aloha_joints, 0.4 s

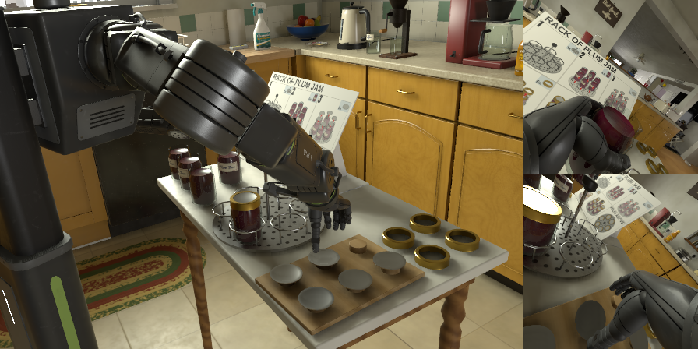R joints 87 115 -130 125 59 -19 6, 282 -417 75, 0 0 -100, 97 25 1, 76, tips 13 -5 105, 18 84 106, 3 84 106, -11 84 103, -24 84 88. L joints 37 35 -71 105 -3 -7 134, 467 -70 176, -10 -98 -18, -100 10 0, 53, tips 12 -4 104, 17 -69 105, 3 -70 105, -11 -73 102, -23 -74 91. Torso joints 730. Base. Camera -354 -848 532, 68 62 -39, 65 -75 -7
[0.646, 0.615, -1.232, 1.831, -0.056, -0.120, 2.333, 0.66, 0.012, -0.004, 0.104, 0.017, -0.069, 0.105, 0.003, -0.070, 0.105, -0.011, -0.073, 0.102, -0.023, -0.074, 0.091, 1.527, 2.015, -2.264, 2.179, 1.029, -0.326, 0.113, 0.95, 0.013, -0.005, 0.105, 0.018, 0.084, 0.106, 0.003, 0.084, 0.106, -0.011, 0.084, 0.103, -0.024, 0.084, 0.088, 0.730, 0.000, 0.000, 0.000]

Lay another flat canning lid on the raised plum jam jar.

[0.956, 0.627, -1.533, 1.661, 0.042, 0.224, 2.411, 0.48, 0.013, -0.048, 0.094, 0.017, -0.046, 0.100, 0.003, -0.057, 0.102, -0.010, -0.065, 0.101, -0.021, -0.068, 0.092, 1.529, 2.013, -2.280, 2.168, 1.017, -0.315, 0.117, 0.95, 0.013, -0.005, 0.104, 0.017, 0.084, 0.106, 0.003, 0.084, 0.106, -0.011, 0.084, 0.102, -0.024, 0.084, 0.088, 0.730, 0.000, 0.000, 0.000]
